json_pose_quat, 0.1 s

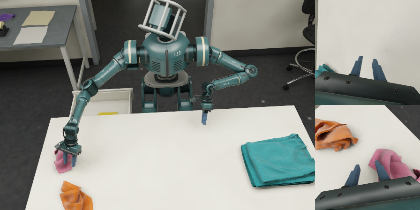R 606 -567 859, 39 -20 -90, -44 -90 2, 44. L 362 205 873, 54 -14 -83, -84 -1 -55, 29. Base. Camera 1593 -52 2281, -70 -1 -71, 3 100 -4
{"right": {"position": [0.606, -0.567, 0.859], "rotation": [0.058, 0.950, -0.217, 0.217], "gripper": 0.044}, "left": {"position": [0.362, 0.205, 0.873], "rotation": [0.153, -0.665, 0.687, -0.249], "gripper": 0.029}, "base": [0.000, 0.000, 0.000]}

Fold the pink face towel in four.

{"right": {"position": [0.605, -0.569, 0.860], "rotation": [0.059, 0.948, -0.223, 0.217]}, "left": {"position": [0.362, 0.205, 0.872], "rotation": [0.154, -0.665, 0.687, -0.249]}}
